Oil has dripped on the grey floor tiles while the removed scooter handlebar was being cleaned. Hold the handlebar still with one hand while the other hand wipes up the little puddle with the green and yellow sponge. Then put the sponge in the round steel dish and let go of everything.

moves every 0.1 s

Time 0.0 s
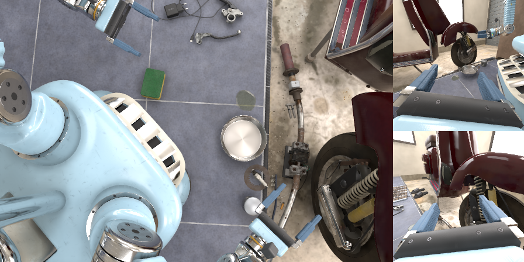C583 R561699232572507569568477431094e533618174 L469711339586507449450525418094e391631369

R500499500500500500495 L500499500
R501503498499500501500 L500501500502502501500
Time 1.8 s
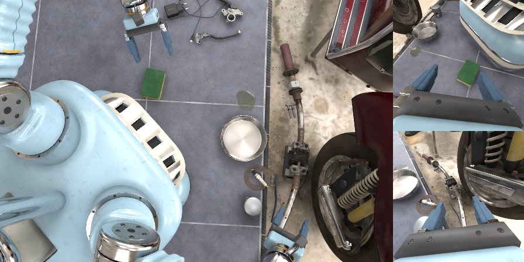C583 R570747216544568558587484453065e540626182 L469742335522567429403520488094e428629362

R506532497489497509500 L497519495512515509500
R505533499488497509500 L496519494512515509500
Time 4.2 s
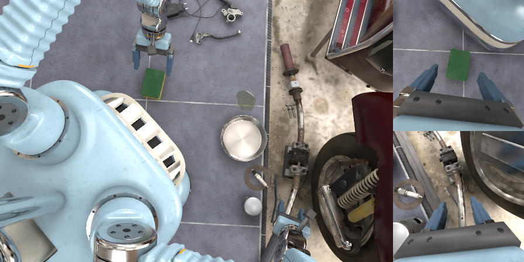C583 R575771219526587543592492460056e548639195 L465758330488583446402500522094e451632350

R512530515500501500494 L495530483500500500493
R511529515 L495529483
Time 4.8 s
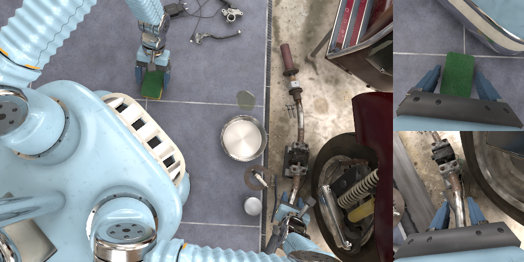C583 R580784225526587542591492460043e550654199 L463770322487583445402500522081e454643350

L500501499
hold
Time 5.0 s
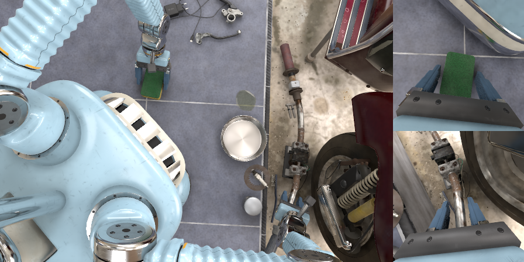C583 R580784226526587542591492460043e550654200 L463771322487583446402500522081e454643351

R500498500500500500460 L500499500500500499460
R500498500500500500460 L500499500500500500460
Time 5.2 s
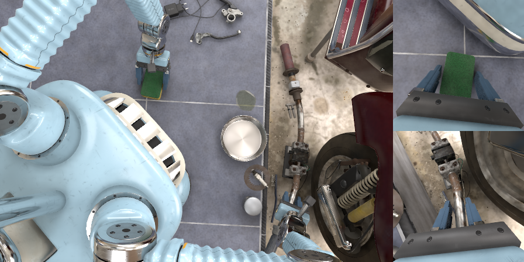C583 R580784226526587542591492460027e550654200 L463771322488583446402500522070e454643351

R500498500500500500466 L500498500500500500462
R499498500
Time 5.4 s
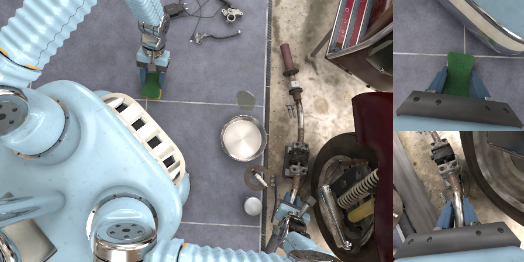C583 R580784226526587542591492460025e550654200 L464771322487583446402500522051e454643351

hold
hold
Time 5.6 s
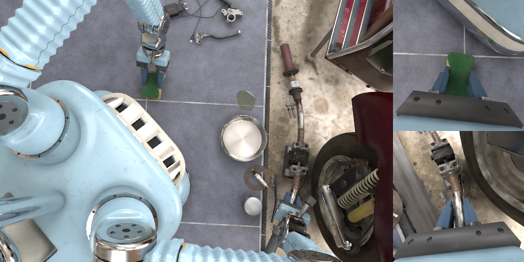C583 R580784226526587542591492460025e550654200 L463770322488583445402500522042e454643351

hold
L500500500500500500496
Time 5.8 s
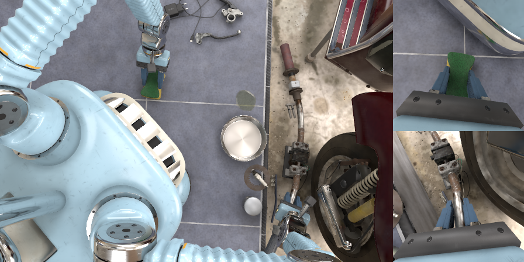C583 R580784226526587542591492460025e550654200 L463770322488583445402500522041e454643351

hold
hold
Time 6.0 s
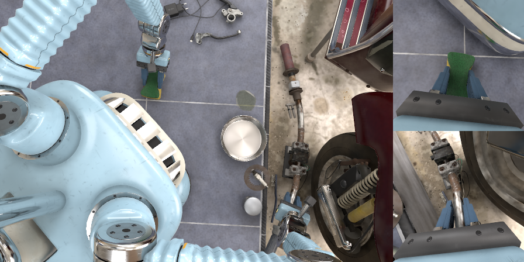C583 R580784226526587542591492460025e550654200 L464770322487583445402500522041e454643351

L505489500
L511479501500499499500
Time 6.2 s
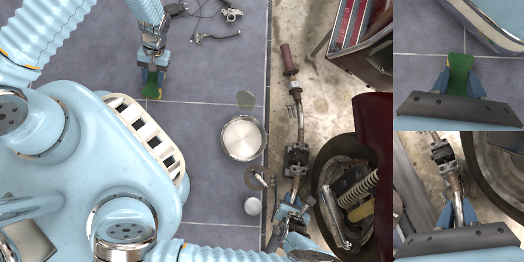C583 R580784226526587542591492460025e550654200 L465768322487583445402500522041e454643350

L524473502500493499500
L534477502499486500500
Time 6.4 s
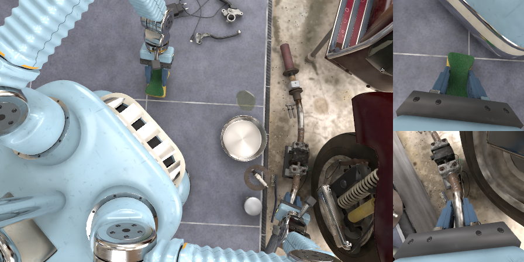C583 R580784226526587542591492460025e550654200 L469764323491583445401500517041e454638349

L542485503499481500500
L545492504499479499500
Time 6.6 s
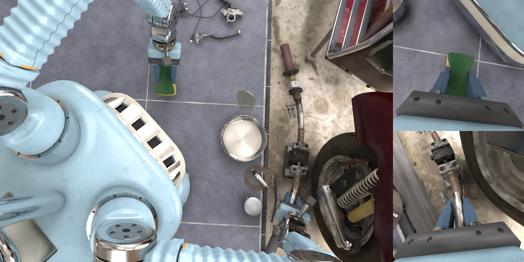C583 R580784226526587542591492460025e550654200 L478761323498583444400500504041e454636349

L546497504499479499500
L547499504499479499500
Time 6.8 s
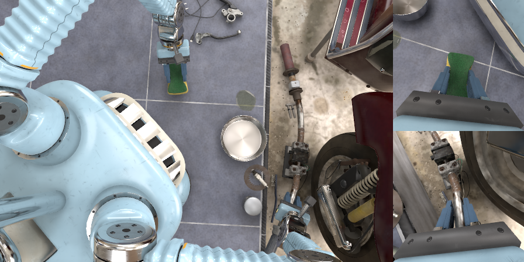C583 R580784226526587542591492460025e550654200 L486761324506582443400500490041e455637349

L547500504499479499500
L547500504499478499500
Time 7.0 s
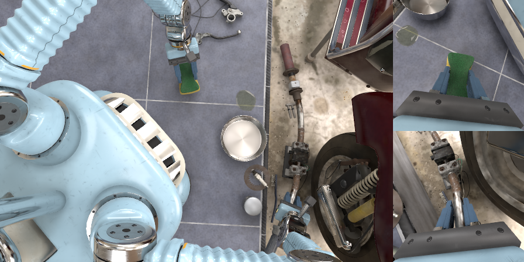C583 R580784226526587542591492460025e550654200 L495761324514582444403500476041e456639348

L547499505499478499500
L546500505499479499500
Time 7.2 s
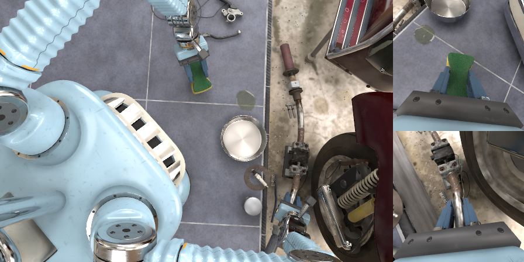C583 R580784226526587542591492460025e550654200 L504761325522581446407500463041e457641348

L546502505499479499500
L545504505499479499500
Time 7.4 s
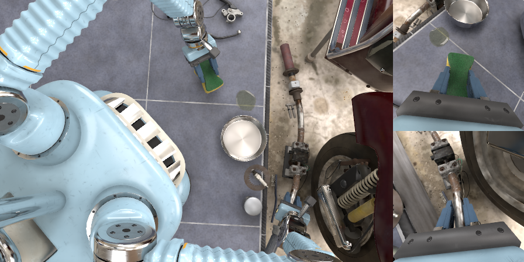C583 R580784226526587542591492460025e550654200 L513762326529581449413500451041e458643347

L544509505499478499500
L539514506499480499500
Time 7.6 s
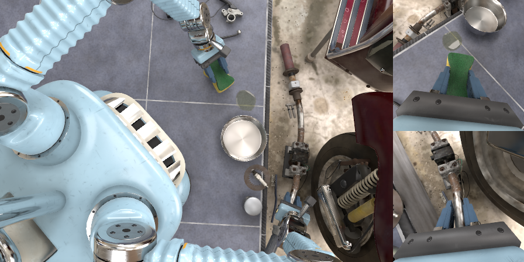C583 R580784226526587542591492460025e550654200 L521764327536580453421499439041e460646346

L531518504500486499500
L522518503
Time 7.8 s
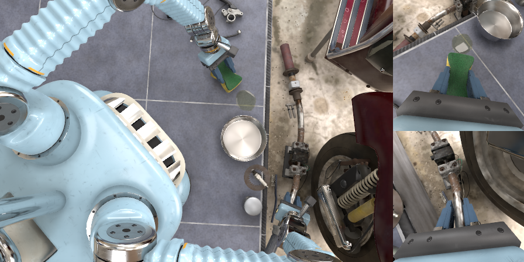C583 R580784226526587542591492460025e550654200 L526766327539580455425499434041e462651344

L515515501
L509511501
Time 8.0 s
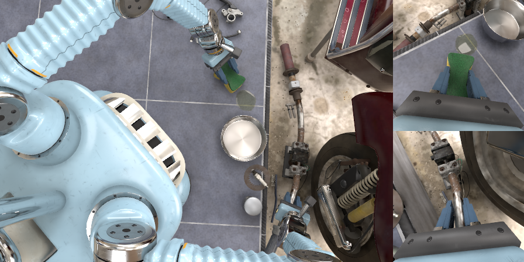C583 R580784226526587542591492460025e550654200 L529770327540580456426500433041e464655343

L505506500
L502503500
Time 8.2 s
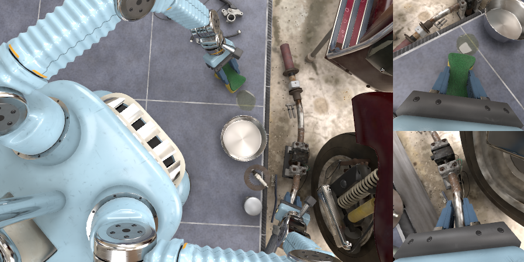C583 R580784226526587542591492460025e550654200 L530771328540580456426500433041e464657342

hold
hold
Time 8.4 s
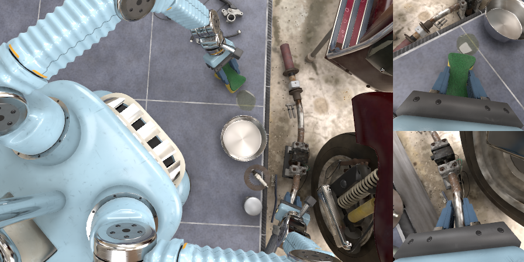C583 R580784226526587542591492460025e550654200 L530771328540580456426500433041e464657342

L503501498
L509500495
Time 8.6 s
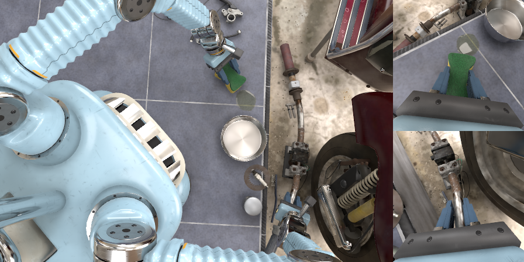C583 R580784226526587542591492460025e550654200 L531771327540580456426500432041e464657342

L515500490
L521500484
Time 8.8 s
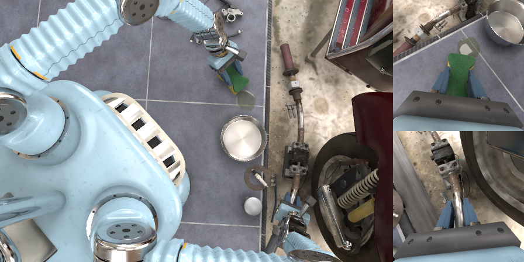C583 R580784226526587542591492460025e550654200 L534771326540580456426500433041e466657340

L523500480
L523500476
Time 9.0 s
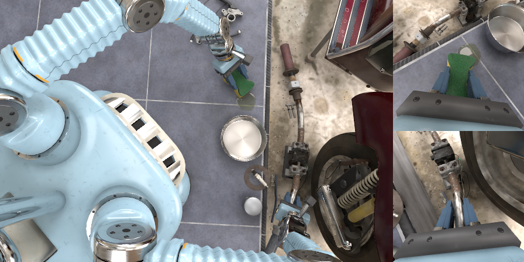C583 R580784226526587542591492460025e550654200 L538771322540580456426500433041e468658337

L522500475
L522501474
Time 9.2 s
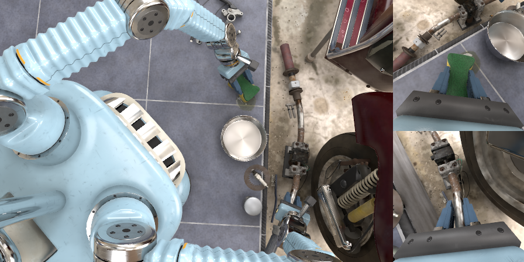C583 R580784226526587542591492460025e550654200 L542771317540580456426500432041e471659333

L520501474
L518500472
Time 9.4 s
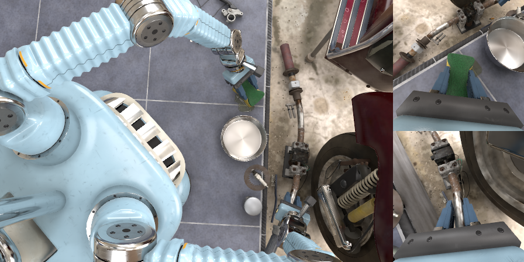C583 R580784226526587542591492460025e550654200 L546771313540580456426500432041e473661330

L511500472
L500500475
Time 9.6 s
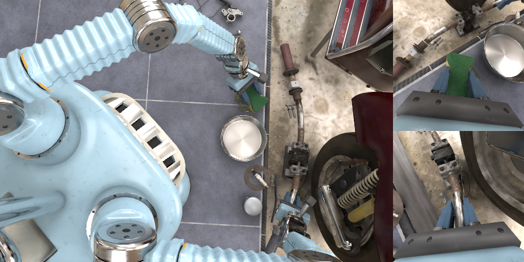C583 R580784226526587542591492460025e550654200 L548771309540580456426500432041e474661327

L487501484
L477501495
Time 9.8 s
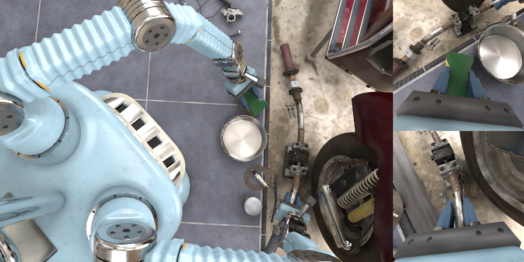C583 R580784226526587542591492460025e550654200 L545771306541580456426501432041e474659327

L471501505
L469501510
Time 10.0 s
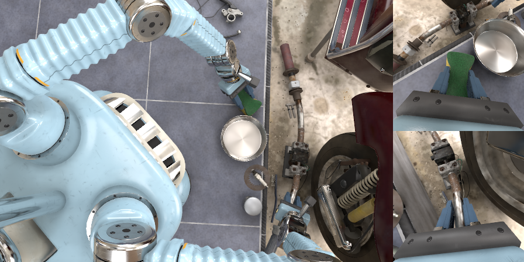C583 R580784226526587542591492460025e550654200 L540771307541580456426501432041e472658331

L470501514
L473501518
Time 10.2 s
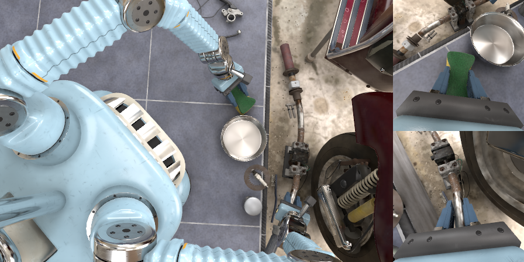C583 R580784226526587542591492460025e550654200 L535771309541580456426501432041e469656336

L475501522
L475501524
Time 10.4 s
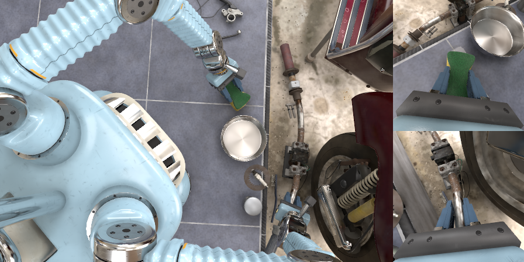C583 R580784226526587542591492460025e550654200 L531771313541580456426500432041e466656340

L477501523
L481501520
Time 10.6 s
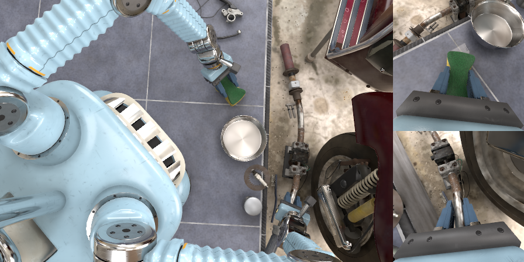C583 R580784226526587542591492460025e550654200 L528771316541580456426500432041e463655343

L486501514
L491501507
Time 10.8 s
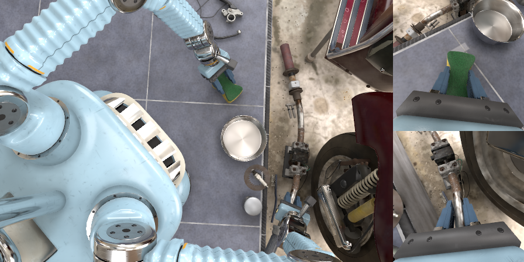C583 R580784226526587542591492460025e550654200 L526771319541580456426500432041e461655345

hold
hold
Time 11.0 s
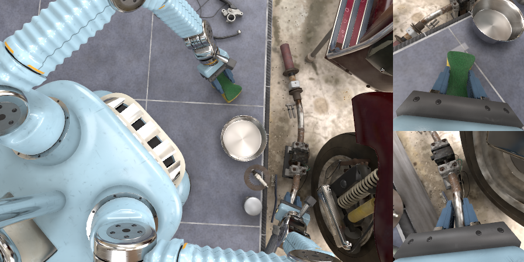C583 R580784226526587542591492460025e550654200 L526771320541580456426500432041e461655346

hold
L500489497
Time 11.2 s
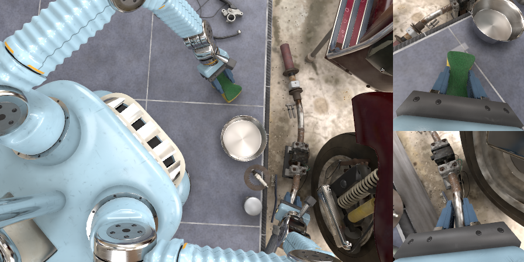C583 R580784226526587542591492460025e550654200 L525771320541580456426500432041e461655346

L500479493
L503466484
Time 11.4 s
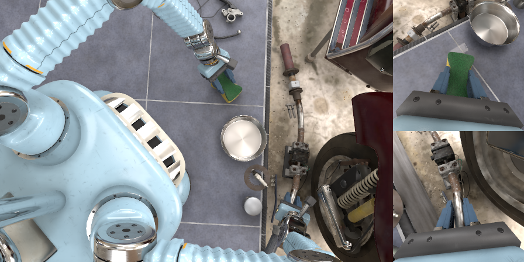C583 R580784226526587542591492460025e550654200 L526767319541580456426500432041e461651345

L506461476
L510465464
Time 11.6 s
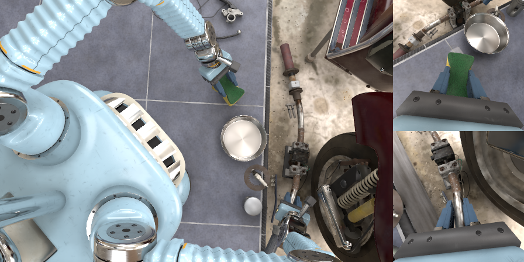C583 R580784226526587542591492460024e550654200 L527759313541580456426500432041e461645344

L513474456
L514487451
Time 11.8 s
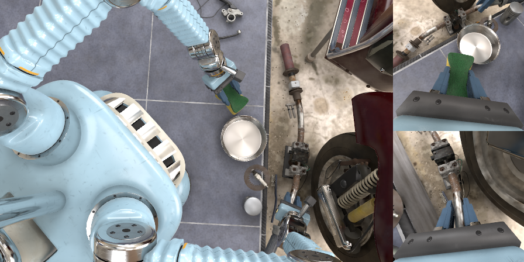C583 R580784226526587542591492460024e550654200 L530755304541580456426500432041e463640341

L516493448
L515500448
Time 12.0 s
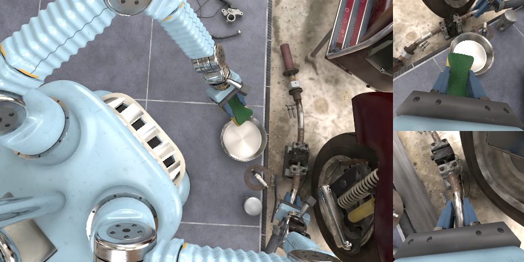C583 R580784226526587542591492460024e550654200 L532754294540580456426500432041e466640337

L515501448
L514504454
